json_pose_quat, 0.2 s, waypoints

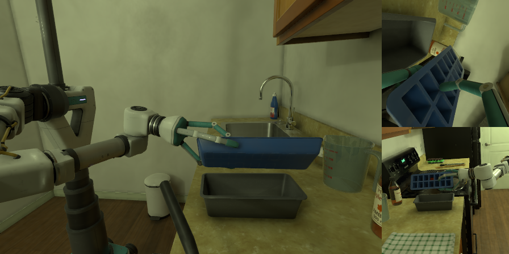R 729 -139 178, 98 -7 -21, 20 -13 97, 66, tips 0 -52 201, -6 -2 192, -51 32 201. Base. Camera 781 -602 337, -32 92 -22, 95 32 -5
{"arm": {"position": [0.729, -0.139, 0.178], "rotation": [0.433, 0.599, 0.497, 0.455], "gripper": 0.066, "thumb": [0.000, -0.052, 0.201], "index": [-0.006, -0.002, 0.192], "middle": [-0.051, 0.032, 0.201]}, "base": [0.000, 0.000, 0.000]}

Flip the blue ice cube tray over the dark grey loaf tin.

{"arm": {"position": [0.729, -0.137, 0.169], "rotation": [0.536, 0.501, 0.573, 0.365], "gripper": 0.051, "thumb": [0.000, -0.032, 0.199], "index": [-0.018, -0.011, 0.184], "middle": [-0.029, 0.017, 0.200]}}
